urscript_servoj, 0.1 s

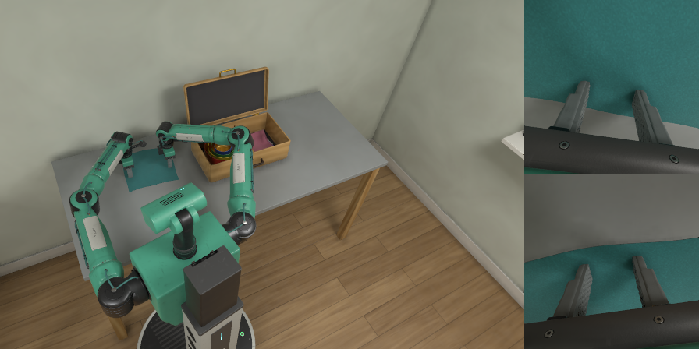R joints 110 36 -119 81 -71 76 -39, 685 -259 815, 0 1 -100, -98 22 0, 44. L joints 95 -5 -96 44 98 -88 -54, 730 -72 814, 0 -1 -100, -98 21 0, 47. Torso joints 440. Base. Camera -577 311 2293, 48 -46 -75, -60 -79 11
servoj([1.9231, 0.6284, -2.0788, 1.4178, -1.2353, 1.3283, -0.6723]) # right
rq_move(152) # right
servoj([1.6496, -0.0870, -1.6730, 0.7665, 1.7048, -1.5420, -0.9377]) # left
rq_move(147) # left
set_torso([0.440])
set_base([0.000, 0.000, 0.0000])

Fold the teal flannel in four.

servoj([1.9164, 0.6258, -2.0793, 1.4129, -1.2371, 1.3244, -0.6740]) # right
servoj([1.6437, -0.0895, -1.6746, 0.7614, 1.7027, -1.5385, -0.9405]) # left
rq_move(146) # left
set_base([0.000, 0.000, -0.0001])
